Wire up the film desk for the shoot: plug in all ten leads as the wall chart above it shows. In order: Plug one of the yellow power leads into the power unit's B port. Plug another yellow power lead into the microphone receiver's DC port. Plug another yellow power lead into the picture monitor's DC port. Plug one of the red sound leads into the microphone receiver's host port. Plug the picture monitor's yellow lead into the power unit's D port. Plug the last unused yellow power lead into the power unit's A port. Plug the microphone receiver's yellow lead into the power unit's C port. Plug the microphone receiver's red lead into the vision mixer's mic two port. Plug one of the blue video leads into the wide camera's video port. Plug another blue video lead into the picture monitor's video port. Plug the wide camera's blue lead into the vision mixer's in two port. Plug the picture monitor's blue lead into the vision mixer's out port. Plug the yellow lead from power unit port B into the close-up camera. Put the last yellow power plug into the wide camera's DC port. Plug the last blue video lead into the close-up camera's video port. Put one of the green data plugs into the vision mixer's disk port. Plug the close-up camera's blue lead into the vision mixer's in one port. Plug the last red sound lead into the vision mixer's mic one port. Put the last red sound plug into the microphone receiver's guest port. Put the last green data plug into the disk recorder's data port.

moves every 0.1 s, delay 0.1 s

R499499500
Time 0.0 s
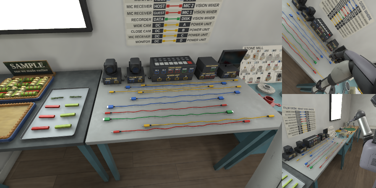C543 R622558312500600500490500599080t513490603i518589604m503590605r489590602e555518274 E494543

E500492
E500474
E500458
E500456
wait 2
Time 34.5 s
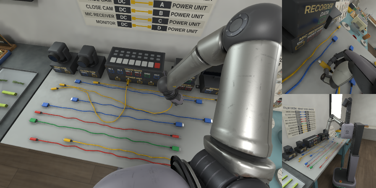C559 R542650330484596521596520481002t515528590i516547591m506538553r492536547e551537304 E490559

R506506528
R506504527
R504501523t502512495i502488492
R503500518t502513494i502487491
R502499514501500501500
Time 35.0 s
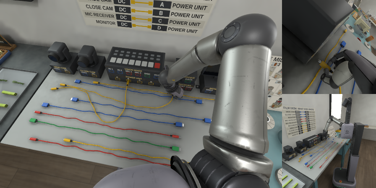C559 R544652341484596521596520481002t516528590i516547591m506538553r492536547e553542307 E490559

R501499511
R500499509
R500499509t502514493i503486490
R499500510t503516491i504484488
R499501512t503519490i504482487
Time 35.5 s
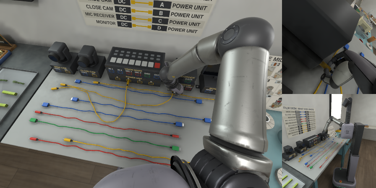C559 R545652346483596521596521481002t515528590i516547591m506538553r492536547e554544308 E490559

R498501513t504521488i505481484
R497501514t504522486i505479482
R495501514
R493501513t504522485i505479483
hold
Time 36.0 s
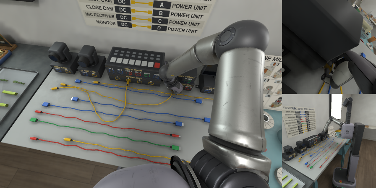C559 R545653349483596521596521481001t514529589i515548591m506538553r492536547e553545309 E490559

hold
hold
R498499504500500500500t503516490i504482488
R502497498t501506497i501493497e500493497
R503497496t500499500i500500501
R503496495t500498500i500501500
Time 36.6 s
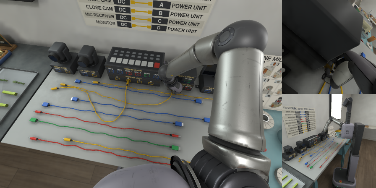C559 R545653348483596522596521480001t514530589i515549592m506538553r492536547e552544308 E490559

R506488489t500497499i500503499
R514478482500500499500t500496500i500504499
R531475479499500497500t500491501i499508500m500499504r500499504
R548480480498499495500t500495501i499505500m500500505r500497505
R562490483497499493500i499504500m500500505r500498505
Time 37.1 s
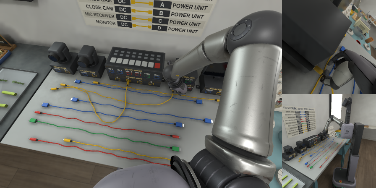C559 R550647343484596522596520480009t514524590i515554592m506538553r492536547e556538304 E490559

R568497487497499493500i500501500m500500505r500499504
R571501489497499492500m500499504r500500504
R571502490497499492500m500499504
R571502490497499492500
R568502491498499493500
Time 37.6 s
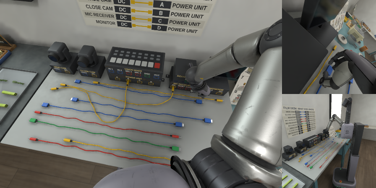C559 R578645337493598517598510481013t514521590i514558592m506537561r492534555e568536297 E490559

R559502492498499493500
R547501493498500494500
R529500495
R514499497
R504499499
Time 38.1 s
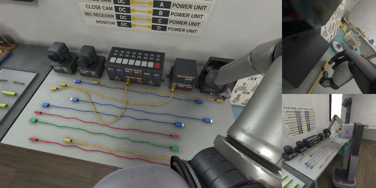C559 R601646334501599514598501482013t514521590i514558592m506536562r492534555e574538294 E490559

hold
hold
R500506503500500499500
R501513506
R501520508500499499500
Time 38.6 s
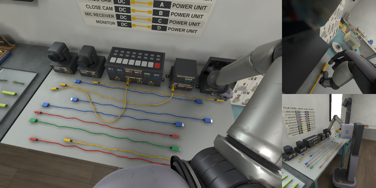C559 R603648335503599514598500482013t514521590i514558592m506536562r492534555e575540296 E490559

R500523507
R500521504
R499516500
R498509494
R497504487
